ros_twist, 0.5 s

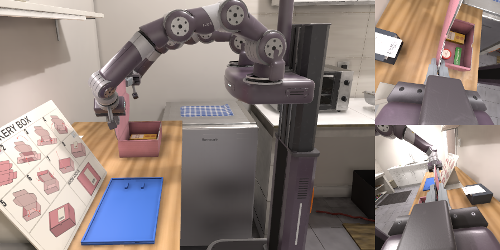R 578 -101 1150, 3 100 1, 100 -3 1, 9. L 575 149 1064, 6 -70 -71, -100 -8 -1, 9. Base. Camera 329 1149 1378, -1 -95 -32, -100 2 -1

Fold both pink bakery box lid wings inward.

right_twist: {linear: {x: -0.024, y: -0.001, z: -0.006}, angular: {x: 0.00, y: -0.66, z: 0.00}}
right_gripper: {position: 0.010}
left_twist: {linear: {x: 0.000, y: 0.000, z: 0.000}, angular: {x: 0.00, y: 0.00, z: 0.00}}
left_gripper: {position: 0.009}
cmd_vel: {linear: {x: 0.000, y: 0.000}, angular: {z: 0.000}}
